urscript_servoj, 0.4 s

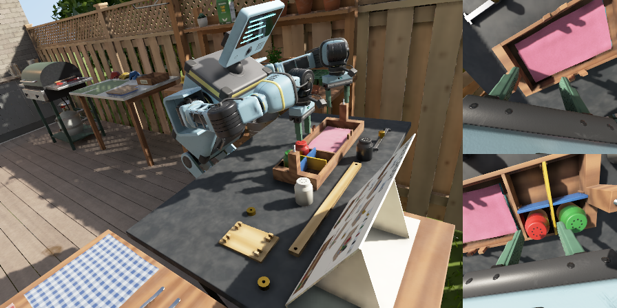R joints 133 26 -85 99 100 -98 74, 497 -88 942, 0 0 -100, 0 -100 0, 57. L joints 133 41 -81 101 99 -100 22, 521 191 968, 5 -4 -100, -64 -77 0, 70. Torso joints 317. Base. Camera 966 -983 1425, -61 64 -47, 77 62 -17
servoj([2.3149, 0.4584, -1.4862, 1.7355, 1.7437, -1.7024, 1.2910]) # right
rq_move(122) # right
servoj([2.3137, 0.7144, -1.4161, 1.7652, 1.7270, -1.7473, 0.3824]) # left
rq_move(93) # left
set_torso([0.317])
set_base([0.000, 0.000, 0.0000])

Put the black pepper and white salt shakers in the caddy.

servoj([2.3158, 0.4938, -1.4806, 1.5600, 1.7178, -1.7413, 1.0822]) # right
rq_move(115) # right
servoj([2.3023, 0.5715, -1.4414, 1.5938, 1.6162, -1.6196, 0.4922]) # left
